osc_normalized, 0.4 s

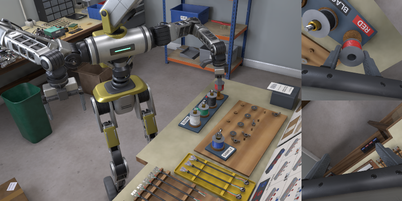R 352 -305 291, 0 0 -100, 0 100 0, 110. L 208 479 95, 5 8 -100, -84 54 0, 51. Base. Camera 1229 -304 868, -77 29 -56, 39 92 -7

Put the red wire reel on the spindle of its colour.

[0.000, 0.000, 0.000, 0.000, 0.000, 0.000, -1.00, -0.001, 0.000, -0.229, 0.000, 0.000, 0.000, 0.25, 0.000, 0.000, 0.000]
